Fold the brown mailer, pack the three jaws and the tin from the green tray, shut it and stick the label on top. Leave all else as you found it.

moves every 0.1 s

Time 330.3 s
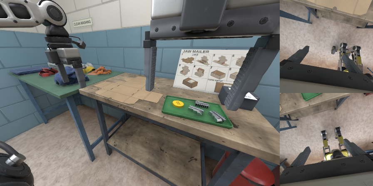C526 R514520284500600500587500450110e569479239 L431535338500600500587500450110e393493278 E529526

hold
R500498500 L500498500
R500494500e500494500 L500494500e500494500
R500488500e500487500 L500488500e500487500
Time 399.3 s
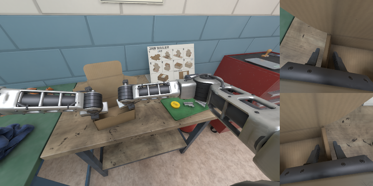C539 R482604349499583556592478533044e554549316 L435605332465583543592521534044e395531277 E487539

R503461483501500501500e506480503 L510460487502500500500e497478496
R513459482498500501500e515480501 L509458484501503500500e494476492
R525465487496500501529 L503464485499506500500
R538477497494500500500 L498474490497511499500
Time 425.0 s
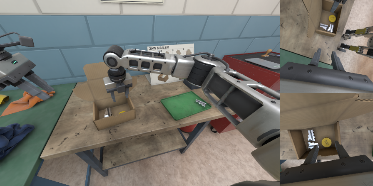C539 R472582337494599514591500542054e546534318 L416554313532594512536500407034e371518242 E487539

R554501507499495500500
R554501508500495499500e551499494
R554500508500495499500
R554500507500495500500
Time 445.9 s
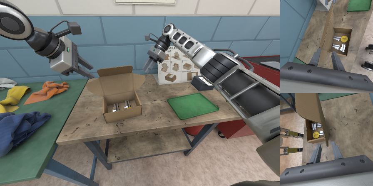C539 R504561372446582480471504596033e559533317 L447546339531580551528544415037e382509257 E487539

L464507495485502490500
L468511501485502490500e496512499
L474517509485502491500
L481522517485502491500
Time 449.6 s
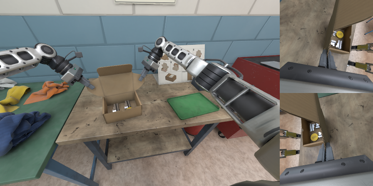C539 R496574368447582478472507596002e557541317 L435574350556582512530493405002e390527273 E487539

R502500494500515499500 L503500494499485501500
R501499492500519499500 L503500493499481501500
R501499493500520498500 L504499493499481501500
R500499493499520498500 L504499494499481501500
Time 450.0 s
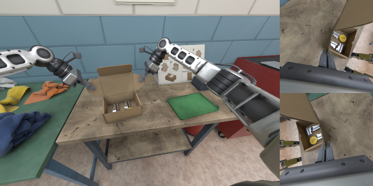C539 R496574366444583493497506600002e569544314 L436574348550583525553494415003e384524266 E487539

R500499493500520498500e521499493 L504499494499480501500e494485489
R499499493500520498500e519497494 L505499495499480501500e496483491
R499499493500520498500 L505499495499480501500e500483495
R498499493499520498500 L505499495499481501500
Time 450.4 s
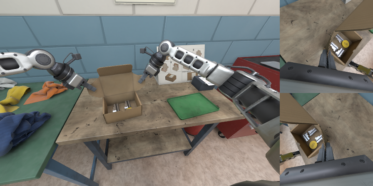C539 R496574363446584510526506596002e578545311 L438574346539584538575494434003e382518262 E487539

R498500493499519498500 L506499496499481501500
R497500494500519498500 L506499496499480501500
R497500494500520498500 L507499497499480501500
R496500494500520498500 L507499497499480501500
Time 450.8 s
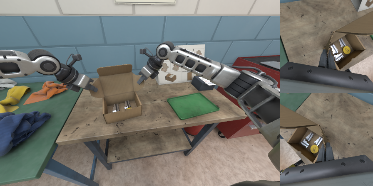C539 R495573361453585525553504585002e580544310 L441574344525584547591496459003e384511262 E487539

R496500494500520498500 L507500498499480501500e515481508
R496500494499519499500 L507500498498481501500
R495500494499519499500 L507500499498481501500
R495500495500519498500 L507500499499480501500
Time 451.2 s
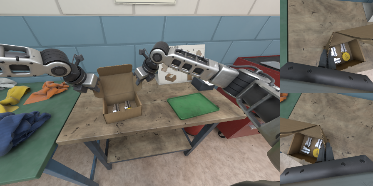C539 R493573358464585538575503566002e578543311 L443573343510585552599497486003e391504265 E487539

R494500495500520498500 L507500499499480501500
R494500496500519499500 L507500500499480501500
R494500496499519499500 L507500501498480501500e524490514
R493500497500519499500 L507500501498480501500
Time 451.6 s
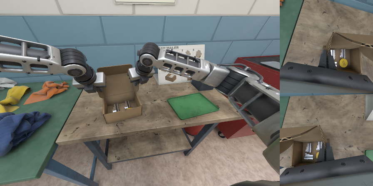C539 R491573357478586547591501542002e571542314 L446573343493586551599499516003e400500271 E487539

R494501497501519499500e480495506 L507501500500482502500
R497504494506513501500 L506503496506487503500
R500506491512506504500 L505506492512493504500
R503509489515502505500 L504509489515498504500
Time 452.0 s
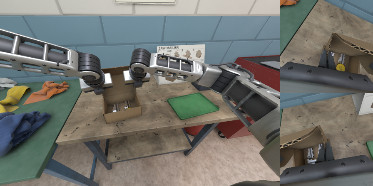C539 R489574354486580559597500523002e568542315 L449574342479580557594500535003e408497275 E487539

R503510489515501505500 L504510489515500504500
R503512490514500505500 L503512490514500504500
R503513491514499505500 L503513491513500504500e504518512
R503515492514499504500 L503515491513500504500e504522514
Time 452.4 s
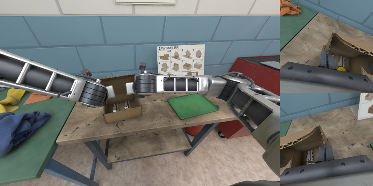C539 R490578350481561576597503523002e573548312 L450578338474562574594498535003e410501278 E487539

R502517493513500504500 L502516492514500504500e505528516
R502518494513500505500 L502518494513500504500e504534516
R501519496513500504500 L502518495513500504500e503538515
R501519497512499504500 L501518497512501504500e504539512
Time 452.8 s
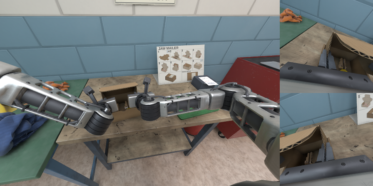C539 R491582348477543588597504523002e575556309 L451582335470543585594496535003e413514285 E487539

R501518498510499503500 L501517498511501503500e503536509
R500514499506499502500 L501514499506500502500e500528505
R500510500 L500510500501500501500e497518501
L500507501498501500500e496507499
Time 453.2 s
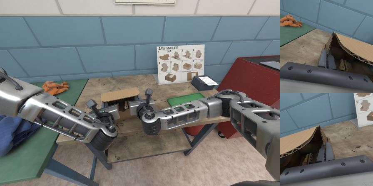C539 R492586346475527593597506524002e576561307 L451586334469527591594494534003e413525288 E487539

R500506502498499499500 Le497502499
hold
hold
R499505502498500499490 L500504499498500499513
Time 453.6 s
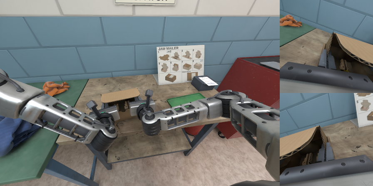C539 R492587346475527593597506525002e576561307 L451587334469527591594495534003e413526288 E487539

L501502495
L503495481497501499500
R500504501 L503490468496502497500
L493491472493504493500e475485486
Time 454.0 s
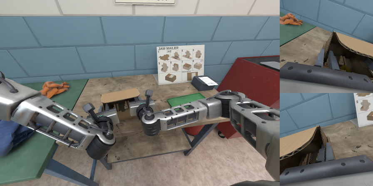C539 R491587346475526593597506524002e575562307 L453585326471531591594493532016e411526287 E487539

L483494486489506489500e453483471
L477494496487507488500e437489456
L476491501488508487500e436494445
L478488506488508487500e448490443
